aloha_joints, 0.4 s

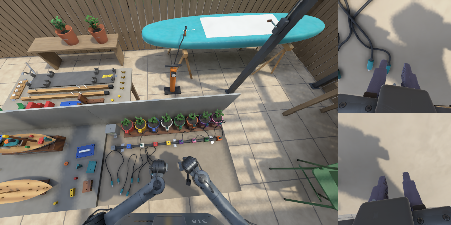R joints -24 17 -35 114 0 -86 29, 206 -107 103, -2 -1 -100, 17 -99 0, 30. L joints -14 13 -56 103 56 -84 -3, 193 59 83, -2 2 -100, -8 -100 -2, 30. Torso joints 624. Base. Head 0 66. Camera 220 0 954, 41 0 -91, 0 -100 0
[-0.253, 0.218, -0.982, 1.806, 0.980, -1.471, -0.059, 0.32, -0.414, 0.298, -0.611, 1.986, 0.003, -1.504, 0.499, 0.32, 0.624, 0.000, 0.000, 0.000, -0.001, 1.150]

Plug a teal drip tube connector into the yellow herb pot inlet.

[-0.266, 0.109, -0.870, 1.684, 0.892, -1.568, -0.117, 0.32, -0.454, 0.177, -0.489, 1.905, -0.037, -1.604, 0.384, 0.32, 0.624, 0.000, 0.000, 0.000, -0.001, 1.150]
